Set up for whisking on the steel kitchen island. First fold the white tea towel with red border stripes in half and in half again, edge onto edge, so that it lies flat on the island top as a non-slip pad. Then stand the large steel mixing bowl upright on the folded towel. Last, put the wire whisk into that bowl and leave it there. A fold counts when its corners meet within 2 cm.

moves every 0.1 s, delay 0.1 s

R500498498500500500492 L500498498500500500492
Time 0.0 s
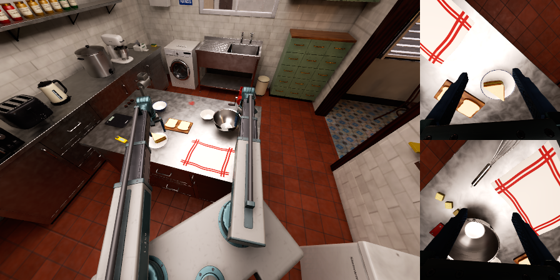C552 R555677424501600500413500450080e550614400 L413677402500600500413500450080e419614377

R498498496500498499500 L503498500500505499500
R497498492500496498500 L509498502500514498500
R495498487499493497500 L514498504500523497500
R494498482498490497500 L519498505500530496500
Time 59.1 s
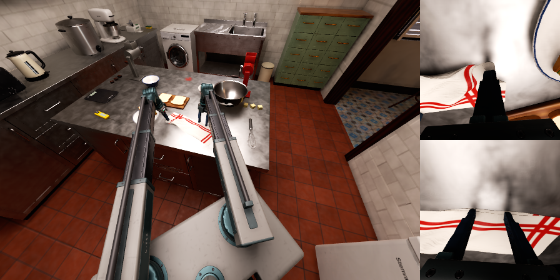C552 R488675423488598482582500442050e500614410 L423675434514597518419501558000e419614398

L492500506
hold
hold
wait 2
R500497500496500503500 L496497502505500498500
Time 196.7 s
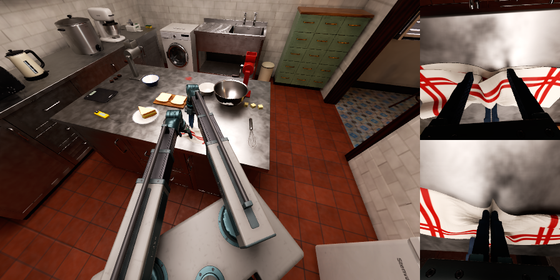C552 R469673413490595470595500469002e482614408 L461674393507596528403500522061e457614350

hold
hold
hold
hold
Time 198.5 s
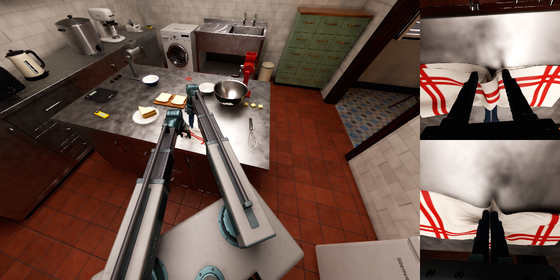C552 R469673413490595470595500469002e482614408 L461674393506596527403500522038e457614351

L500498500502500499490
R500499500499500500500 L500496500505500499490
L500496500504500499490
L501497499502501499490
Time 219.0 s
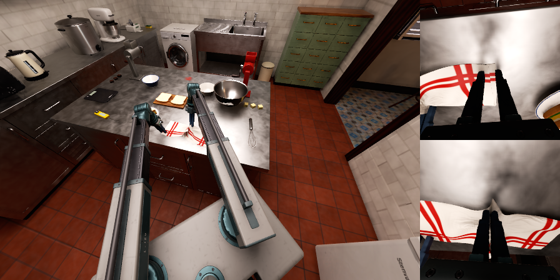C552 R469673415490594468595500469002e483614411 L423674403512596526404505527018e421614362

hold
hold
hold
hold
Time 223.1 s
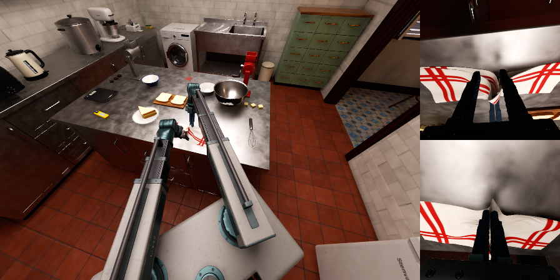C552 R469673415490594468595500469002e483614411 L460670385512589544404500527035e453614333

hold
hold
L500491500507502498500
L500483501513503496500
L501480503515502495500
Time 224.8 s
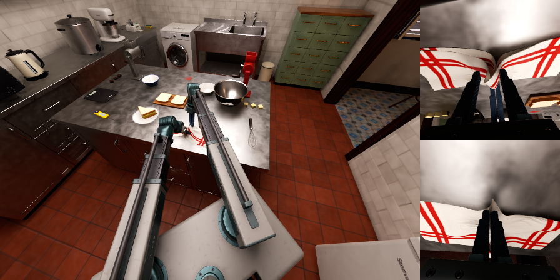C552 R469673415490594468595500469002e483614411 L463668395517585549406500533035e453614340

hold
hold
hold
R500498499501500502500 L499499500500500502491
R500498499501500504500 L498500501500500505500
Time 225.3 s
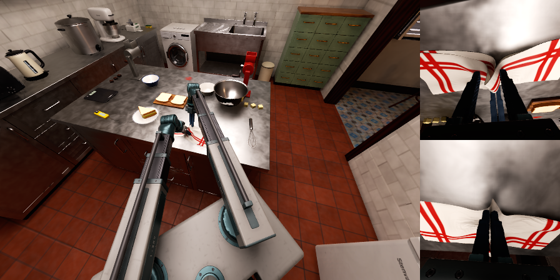C552 R469673415490594468595500469002e483614410 L463668395516587547406499534035e453614340

R500498499502500504500 L498501501499500507500
R500498499503500504500 L499502501499500508500
R500498499503500504500 L499502501498499508500
R500498499502500504500 L500503501497499508500
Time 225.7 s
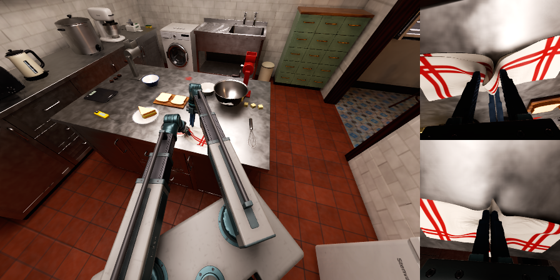C552 R469673415484594471595507469002e487614408 L462670396507588546406490534034e458614342

L501503501496499508500
R500499499501500501500 L501502501497499507500
hold
hold
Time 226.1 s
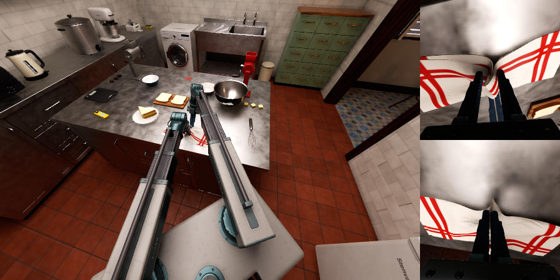C552 R469673415481594473595510470002e488614407 L463671397497591542407482533026e463614346

L499499498500500500500
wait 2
L500498499500500500490
L500498499501500500490
L500498499501500500490
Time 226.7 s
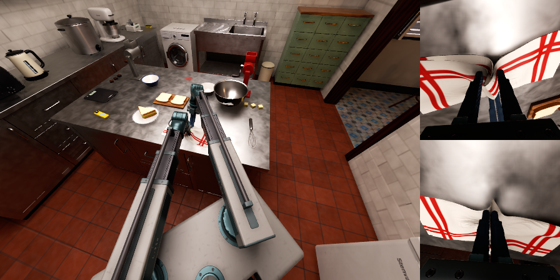C552 R469673415481594473595510470002e488614408 L463671397497591542407481533018e463614345

hold
L499498499500500500494
hold
hold
hold
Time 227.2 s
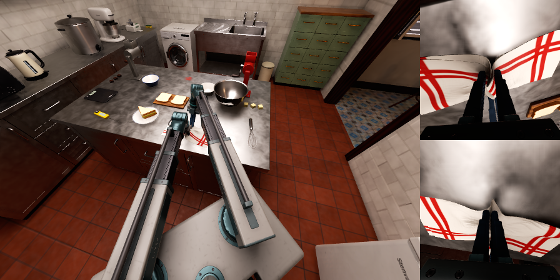C552 R469673415481594473595510470002e488614408 L463671397497591542407481533010e463614345

hold
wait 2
R500498499499500499500 L500500499499500498500
R500498499498500498500 L499501499497500495500
R500499499498500496500 L498502499496500494500
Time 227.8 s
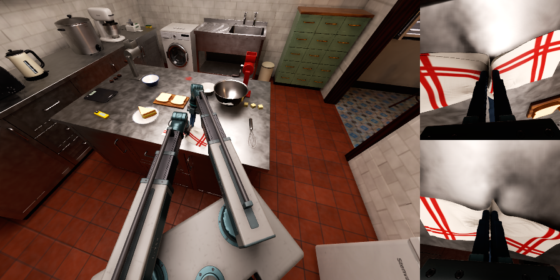C552 R469673415482594471595509470002e487614409 L462671397499591541407484533009e461614346

R500499499498500496500 L499502499496500494500
R500498499498500496500 L499502499495500495500
R500498499499500497500 L499502499495500495500
R500499499499500497500 L499502499495500495500
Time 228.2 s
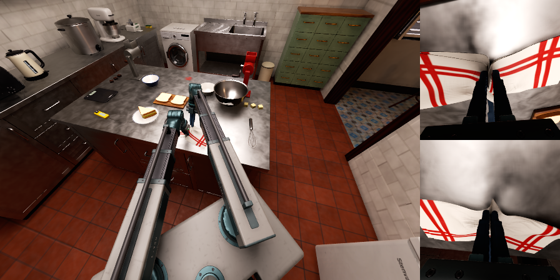C552 R469673415487594469595503469002e484614410 L462673397506594535406494534009e457614350

L500501499496500496500
R499499499500500499500 L500500499497500498500
hold
hold
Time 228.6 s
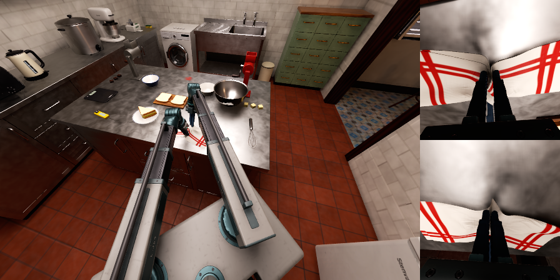C552 R469673415489594468595500469002e483614410 L462674397511595530406500534009e455614353

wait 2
L500499499500500500495
L500498499501500500495
L500498499501500500495
hold
L500499499
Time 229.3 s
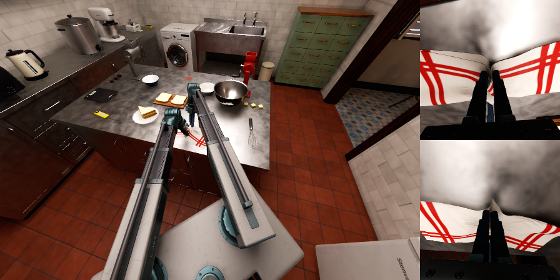C552 R469673415489594468595500469002e483614410 L462673397511595530406500534005e455614353

R500498499
hold
L499499498
L499497496502500500500
L499496493504500499500
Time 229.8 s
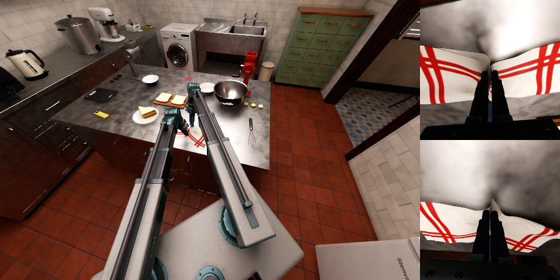C552 R469673415489594468595500469002e483614410 L462673396511594531406500534005e455614351

L499496492
L498497492502500499500
hold
hold
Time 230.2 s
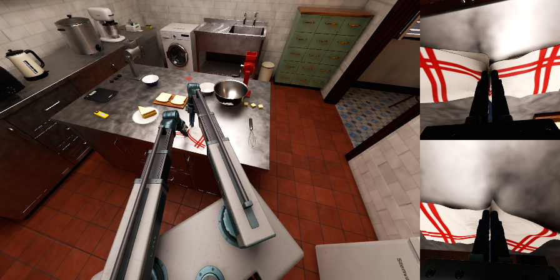C552 R469673414489594468595500469002e483614410 L461672394513593535406500534005e453614347

hold
L500499497
hold
R500495500e499496502 L500495498e501496499
R500488501e499490502 L500489498e501490500
R501481500e499483502 L500481498e501483500
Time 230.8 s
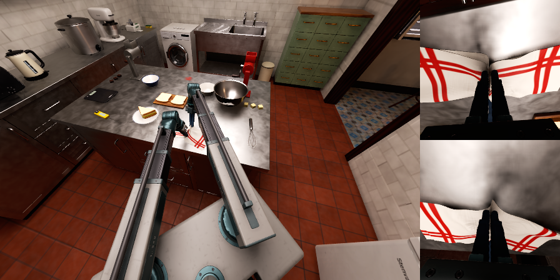C552 R469673414489594468595500469002e483613410 L461672394513593535406500534005e454613347

R501475500e500479503 L500475498e500479498
R500470499e500478505 L500470498e500478496
R500469499e500478506 L500469498e499478496
R500471499501500499500e499478503 L500471499e500478498
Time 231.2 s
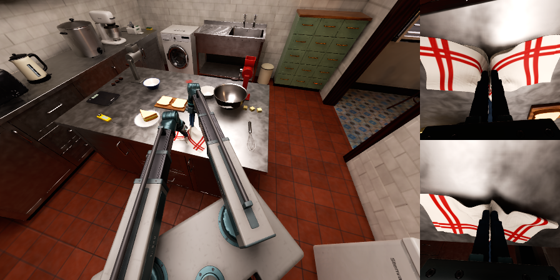C552 R469673414489594467595500469002e483613411 L461672394513593536406500534005e453613346

R500471499e499478502 L500472499e500478500
R500471499e499478502 L500472499e500478500
R500470499e500478502 L500471498e500478499
R500471499e500478502 L500471498e500478499
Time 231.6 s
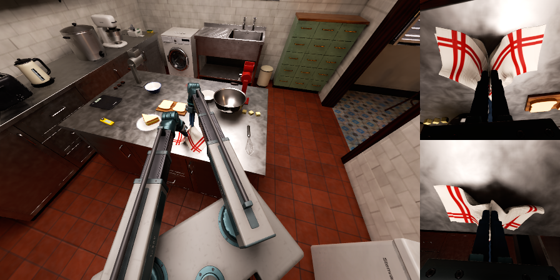C552 R470673414489594466595500469002e483613411 L461672394513592536406500534005e453613346

R500471499e500478501 L500471499e500478499
R500474499e499478500 L500474499e501478502
R500479500e499480498 L500480499e501480504
R500488499e499489499 L499488498e501489503
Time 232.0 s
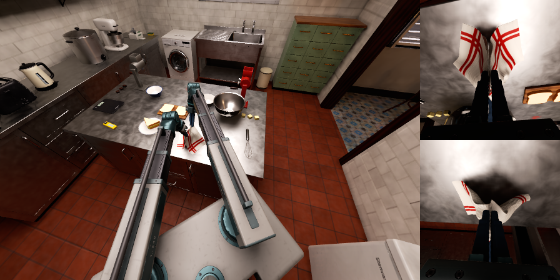C552 R470673414490594467595500469002e483613411 L461672394513593535406500534005e454613347

hold
hold
L500499499
R500498499
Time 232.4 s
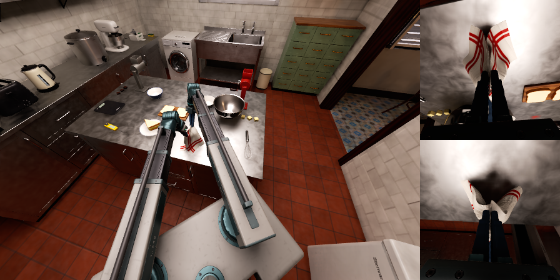C552 R470673414490594468595500469002e483614410 L461672394512593534406500534005e454614347

hold
hold
R500498499501500504500 L500498499501500504500
R500497499503500509500 L500498499503500509500
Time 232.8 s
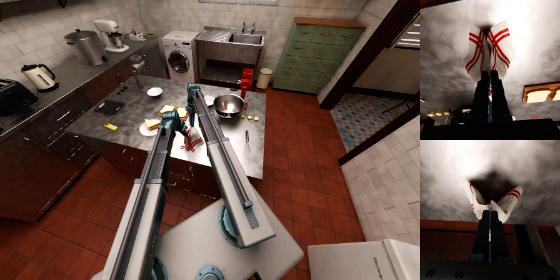C552 R469673414489594468595500469002e484614410 L461672394512593534406500534005e455614347

R500496498505500513500 L501496499505500513500
R500494499506500515500 L500494499506500515500
R500491499506500516500 L500492499506500517500
R500489499506500517500 L500489499506500517500
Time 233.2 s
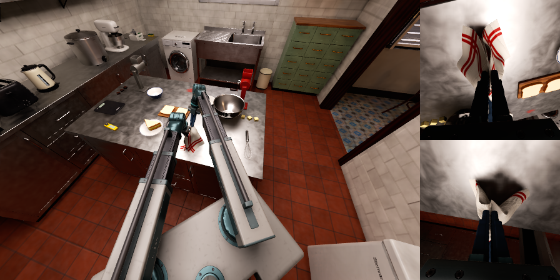C552 R469672414471592475593521470002e495614405 L461671394494591541408479533005e465614343

R499486499506500517500 L500487499506500517500
R499484499506501517500 L498485500506500517500
R495483506506503516500 L492483507506502516500
R489483515505506514500 L484483516506506514500
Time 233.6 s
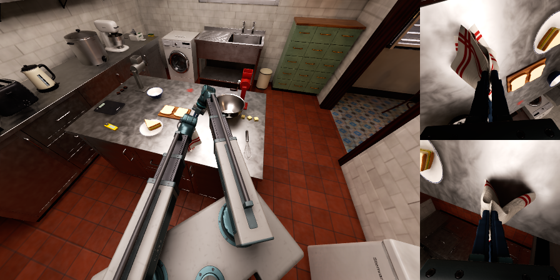C552 R469667415448584483584546472002e506614401 L461666395472583549417454531005e474614340

R483484522504509512500 L477485525505509512500
R480487525504510509500 L473487529504510509500
R479490526503511506500 L472490531503510506500
R478491527503511505500 L472491531503511505500
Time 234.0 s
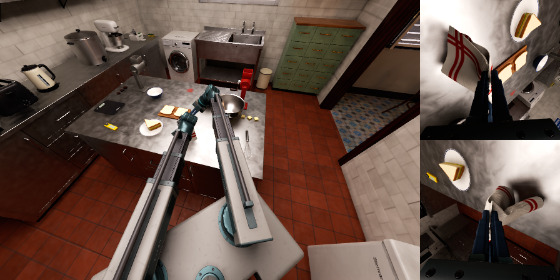C552 R462661425434575495572561466002e505614403 L451661406466574558430439537005e467614346

R479492526503511504500 L473492530503511504500
R480493525502511503500 L473493530503511503500
R483494520502509502500 L478494524502509502500
R488495514502506502500 L485495516502506502500
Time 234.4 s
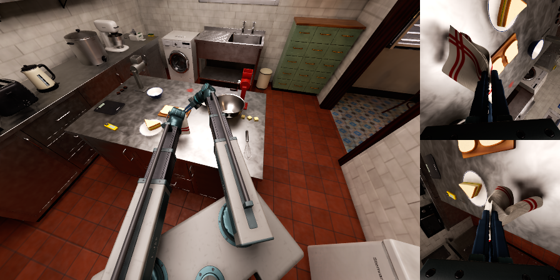C552 R453659437431572509562565457002e500614407 L439658420473571565440435546005e455614354

R495495506 L492495507
hold
R500498499500501500500
hold
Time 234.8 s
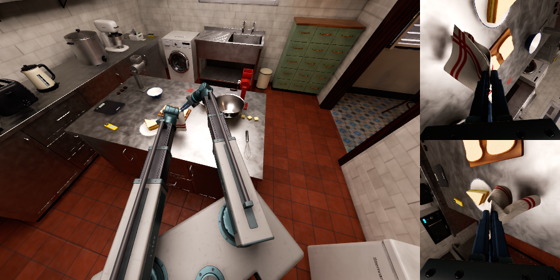C552 R451658439430570512559567455002e499614407 L436658423474569567442433547005e453614356

hold
hold
R500498498
hold
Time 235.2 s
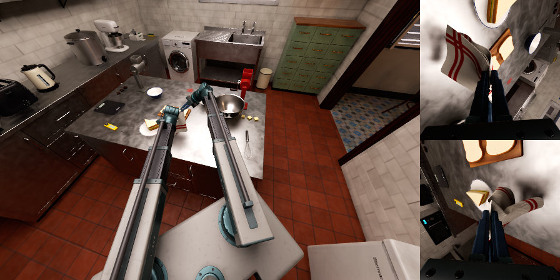C552 R451658439430571513559567455002e499614407 L437658423474569567442433547005e453614356

R500498497
hold
hold
hold
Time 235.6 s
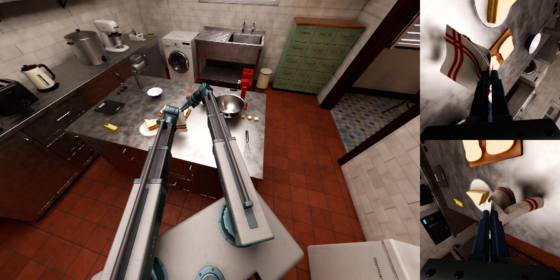C552 R451658439430571513559567455002e499614406 L437658423474569567442433547005e453614356

hold
hold
hold
hold
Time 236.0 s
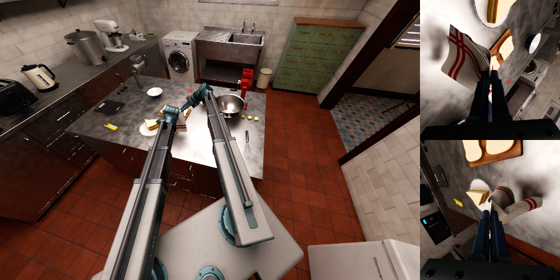C552 R451658439430571513559567455002e499614406 L437658423474569567442433547005e453614356

hold
hold
hold
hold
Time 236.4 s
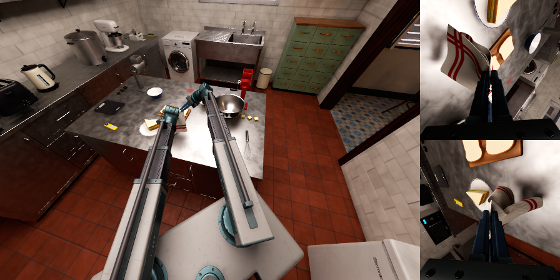C552 R451658439430571513559567455002e499614406 L437658423474569567442433547005e453614356

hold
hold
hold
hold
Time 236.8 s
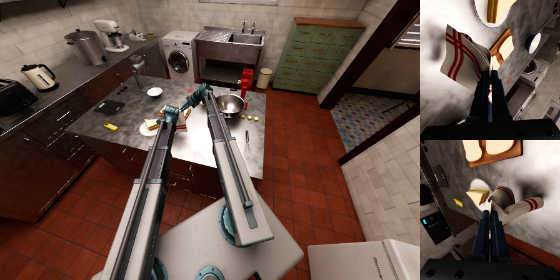C552 R451658439430571513559567455002e499614406 L437658423474569567442433547005e453614356

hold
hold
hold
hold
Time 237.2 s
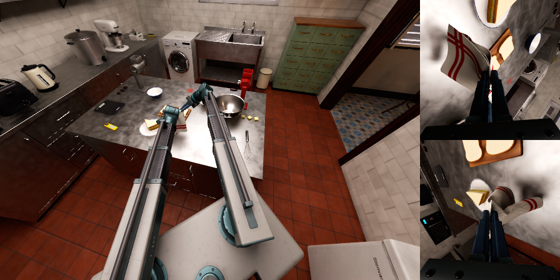C552 R451658439430571513559567455002e499614406 L437658423474569567442433547005e453614356

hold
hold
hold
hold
R500501498 L500501499
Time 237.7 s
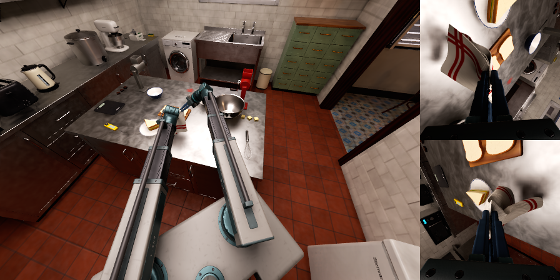C552 R451658439430571513559567455002e499614406 L437658423474569567442433547005e453614356

R500507498e500509500 L500508499e500509501
R500514499e500516501 L500514499e499516500
R500516499e500518501 L499516499e499518500
R500511499e500513501 L499511498e499513500
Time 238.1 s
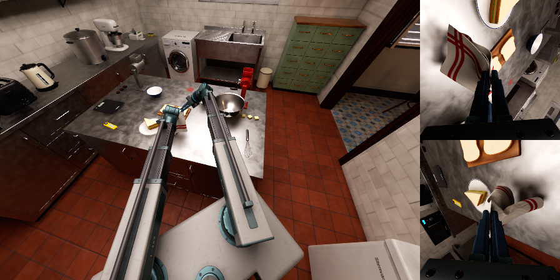C552 R451658439430571513559567455002e499615406 L437658423474570567442433547005e453615356

hold
hold
L500498499
hold
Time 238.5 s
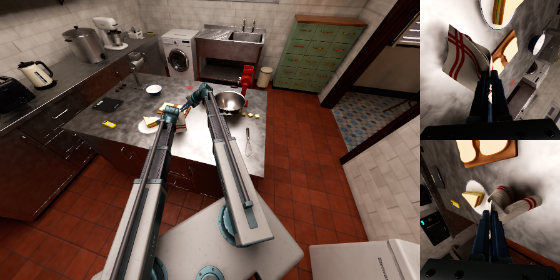C552 R451658439430570513559567455002e499614406 L436658423474570567442433547005e453614356

hold
hold
hold
hold
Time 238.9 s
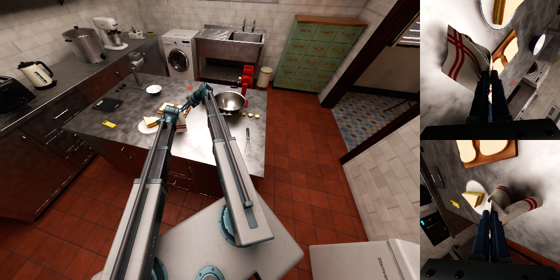C552 R451658439430571513559567455002e499614406 L436658423474570567442433547005e453614356

R504499495 L504502495499501498500
R509500492500499499500 L510505491497501496500
R516502486499499498500 L516508485496500495500
R522503482498500497500 L521509482494500494500
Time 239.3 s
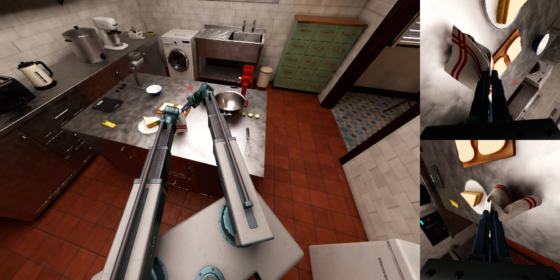C552 R453659437431571512560566455002e502614404 L439660421477573565440437549005e454614354

R525504480497500496500 L524509479494500493500
R525504479497500496500 L525507479495500493500
R524505479497500496500 L525507479495500494500
R525505479497500496500 L525507478495500494500
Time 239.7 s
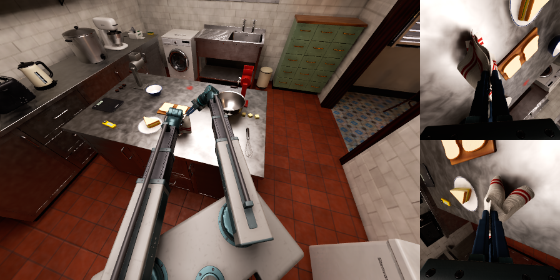C552 R465662428436576508564560452002e509614397 L451664412485580558434448554005e459614350

R525506479496500495500 L525507478495500493500
R525506479496500495500 L524507479494500493500
R522505482496500495500 L521506482495500494500
R517504485497500496500 L517504485496500495500
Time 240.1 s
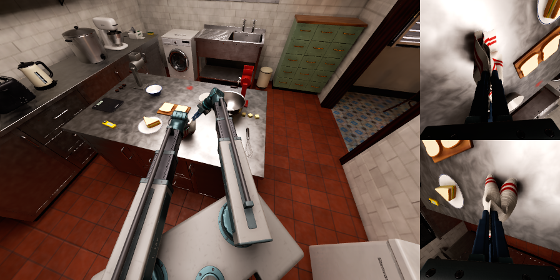C552 R475664420440580505568553449002e515614392 L460667404492585552430458557005e464614346

R509502491498500497500 L509502491
R503500496499500499500
R500499499
hold
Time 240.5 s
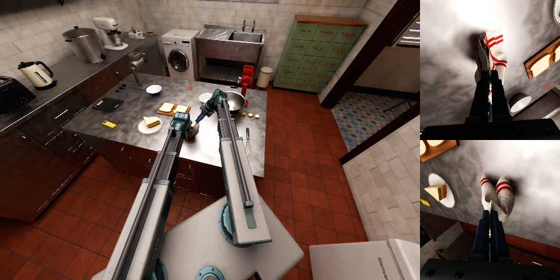C552 R478666417443582503569550448002e516614391 L464668402495586550428462559005e465614345

hold
hold
R500501499 L500501498
R500507499e500510500 L500508498e499510500
R500516499e500517500 L500516499e499517501
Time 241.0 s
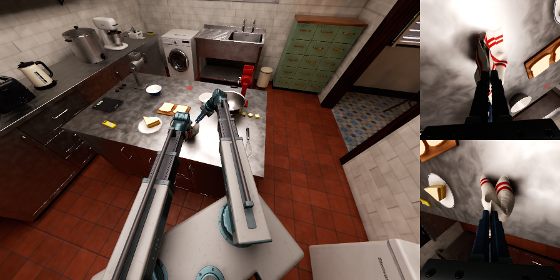C552 R478666418443582502569550448002e516614391 L464668402495586550428462558005e465614345

R500522499e498521500 L499523499e499521502
R500525498e498523500 L499526499e499523503
R500523498e499522500 L500524498e499522502
R500518499e501521500 L500518498e499521498
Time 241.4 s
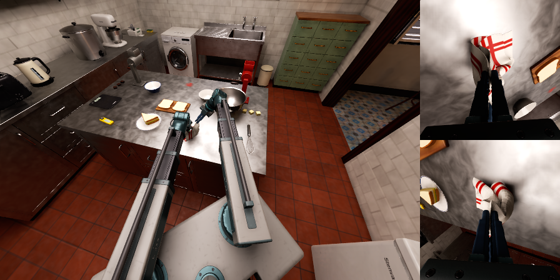C552 R478666417443582502569549448002e515613391 L464668402495587550428462559005e465613345

R500509499e501513500 L500510498501500500500e499513498
hold
hold
hold
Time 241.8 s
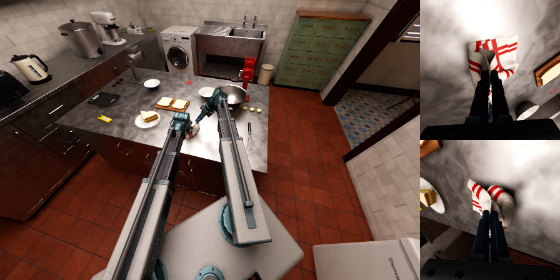C552 R478665417443582502569550448002e516614391 L464668402495586550428462559005e464614345

hold
R507502494498500497500 L506500494499500498500
R514506488495500494500 L514501488497500496500
R520507483494500493500 L520502482497500496500
R524507480494500492500 L523502480497500496500
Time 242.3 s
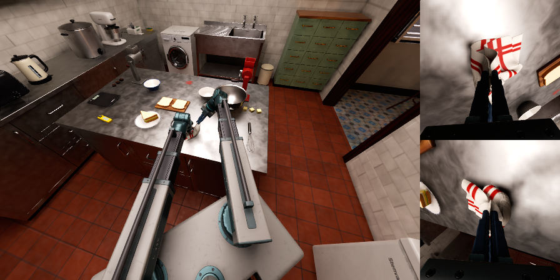C552 R482668415447585499572543445002e517614390 L468669399498588548427466559005e467614342

R524506480495500493500 L523501480497500497500
R521504482495500493500 L521500481498501497500
R517502485496500495500 L517500485498500498500
R512501489498500497500 L512500489499500498500
